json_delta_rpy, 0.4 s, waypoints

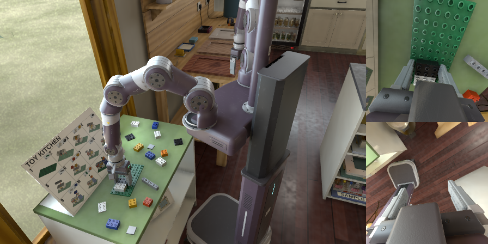R 262 -398 305, 0 0 -100, 0 -100 0, 94. L 342 417 23, 0 0 -100, -87 -49 0, 57. Base. Camera -430 780 945, 56 -57 -60, -74 -67 -5

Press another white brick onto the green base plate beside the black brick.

{"right": {"position": {"x": 0.3, "y": 0.4, "z": 0.0}}, "left": {"position": {"x": 0.5, "y": -0.1, "z": 11.1}, "rotation": {"roll": 0.1, "pitch": -0.2, "yaw": 0.0}}, "base": {"forward": 0.0, "left": -0.1, "turn_left": 0.0}}
